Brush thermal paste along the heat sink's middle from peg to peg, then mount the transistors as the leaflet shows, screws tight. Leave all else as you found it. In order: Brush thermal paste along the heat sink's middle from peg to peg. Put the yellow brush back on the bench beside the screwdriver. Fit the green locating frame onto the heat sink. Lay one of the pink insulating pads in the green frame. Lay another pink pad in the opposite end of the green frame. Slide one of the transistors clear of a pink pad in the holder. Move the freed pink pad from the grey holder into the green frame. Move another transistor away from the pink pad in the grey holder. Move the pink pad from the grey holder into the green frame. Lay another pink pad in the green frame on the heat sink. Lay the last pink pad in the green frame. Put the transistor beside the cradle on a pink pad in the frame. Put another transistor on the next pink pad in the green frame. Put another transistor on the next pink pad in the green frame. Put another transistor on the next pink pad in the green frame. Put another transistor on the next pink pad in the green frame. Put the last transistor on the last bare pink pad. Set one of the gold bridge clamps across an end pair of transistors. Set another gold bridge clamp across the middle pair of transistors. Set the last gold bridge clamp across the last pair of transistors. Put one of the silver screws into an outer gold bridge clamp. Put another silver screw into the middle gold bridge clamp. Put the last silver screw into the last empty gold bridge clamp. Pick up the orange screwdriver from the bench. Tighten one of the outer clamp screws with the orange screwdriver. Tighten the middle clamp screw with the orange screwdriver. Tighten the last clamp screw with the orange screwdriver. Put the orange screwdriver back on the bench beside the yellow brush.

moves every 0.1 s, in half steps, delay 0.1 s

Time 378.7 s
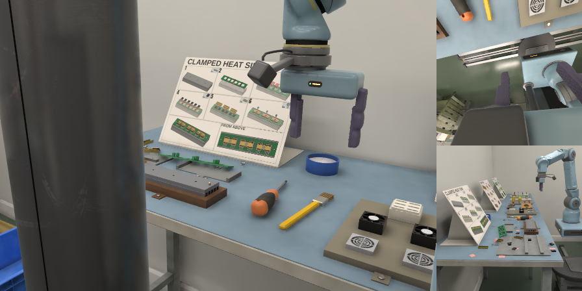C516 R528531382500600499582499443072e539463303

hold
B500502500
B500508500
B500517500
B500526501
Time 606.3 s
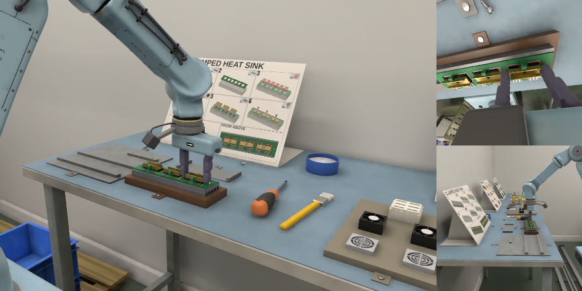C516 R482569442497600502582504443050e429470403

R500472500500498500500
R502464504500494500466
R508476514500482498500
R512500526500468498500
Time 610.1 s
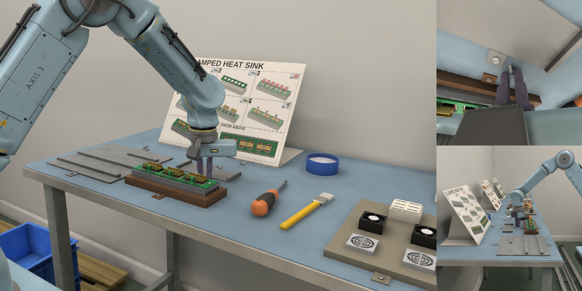C516 R490580459500600500600500503009e443479413

R500474500
R496450498500502500500
R490432496498506500500
R472428490492514500500
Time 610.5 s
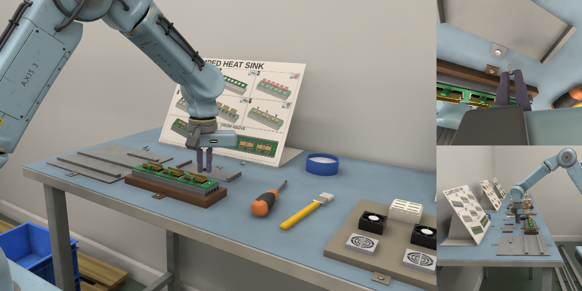C516 R489570458500600499600500501009e438476411

R454438483484524502500
R426458473476534504500
R407478464470544505500
R397494462466548509500
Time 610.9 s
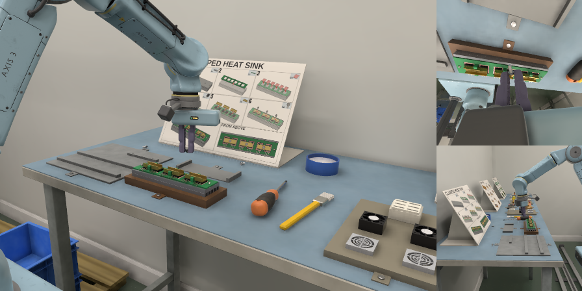C516 R475560453496599484597500476009e427470410

R397504462466550513500
R410518470472542514500
R434530479480532512500
R460542487488520508500
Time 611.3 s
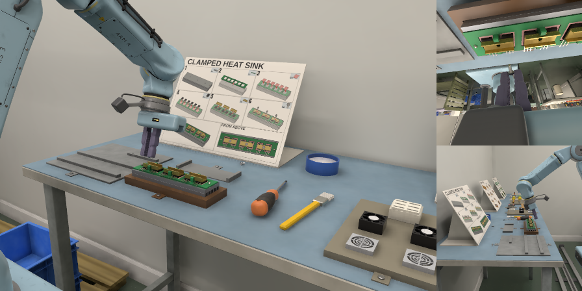C516 R456563447480592468585500447009e422469411

R480548496494510504500
R492540500
R498526502
R504512504
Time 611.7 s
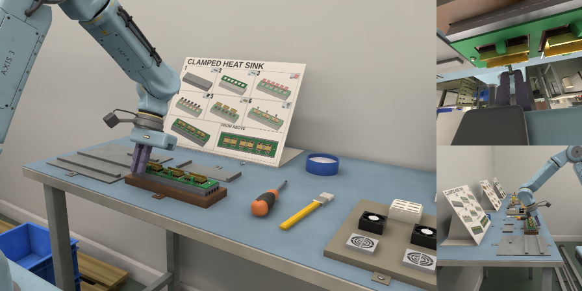C516 R453571446477591466583500444009e425472415

R506502506
R504496506
R504496504
R504496506
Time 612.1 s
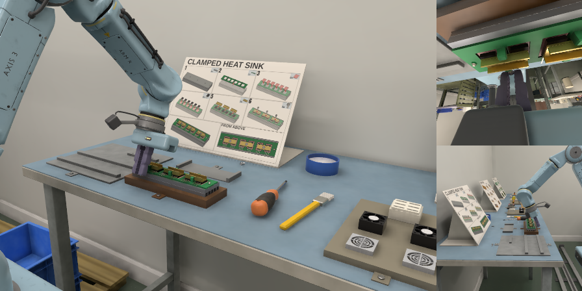C516 R454571447477591466583500444009e426472416

R504496506500500500497
R504496506500500500506
R504496506
R506496508
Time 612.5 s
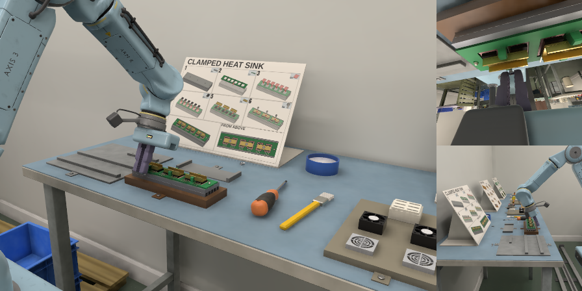C516 R454570448476591466582500443009e426472416

hold
R504500506
R504498506
R502494504
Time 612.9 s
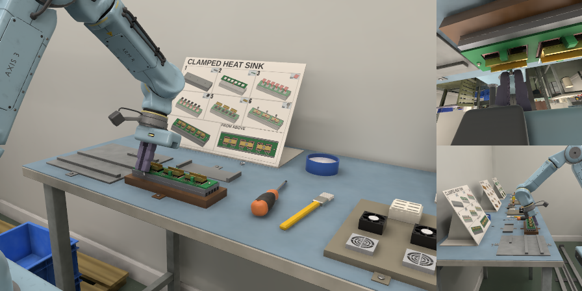C516 R455570449476591466582500443009e427473417

R500488502
R500480502502500498500
R500474500
R500476500500500500500
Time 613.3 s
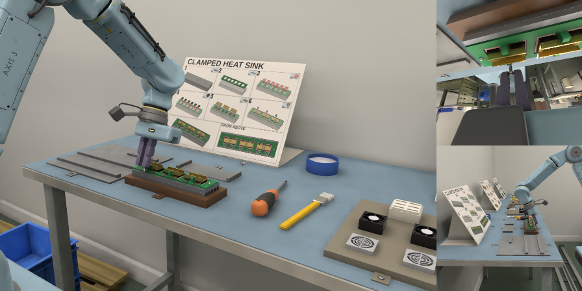C516 R455566450477592467582500443009e425471415

R504484504
R508492510
R510498516
R514500520
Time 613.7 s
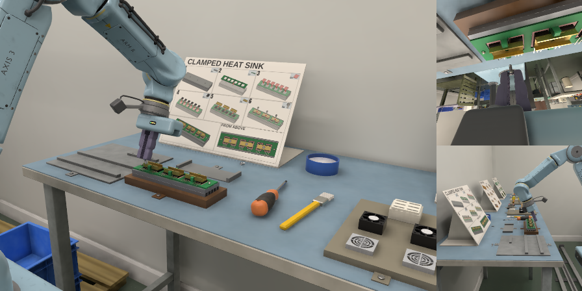C516 R457563452477591466582500443008e425472416

R516500522
R512502516
R506502510
R502500504
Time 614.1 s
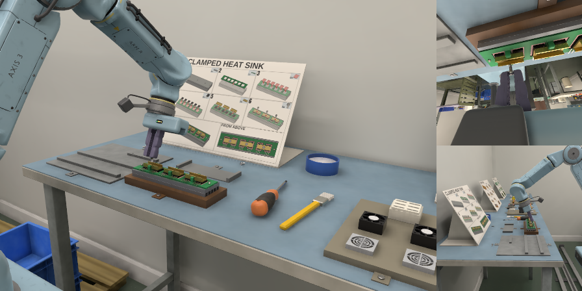C516 R459564455477591466582500443008e427474418

hold
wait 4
R500502500498500502500
R502504500494500504500e516508506
R502508502490500508500
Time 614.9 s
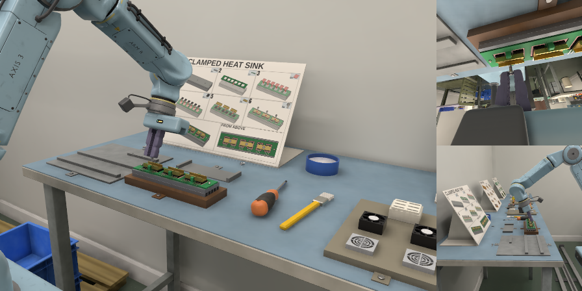C516 R459564455476591465582500443008e429474419

R502510500486500512500
R500508500486500510500
R500506502490500506500
R500508500
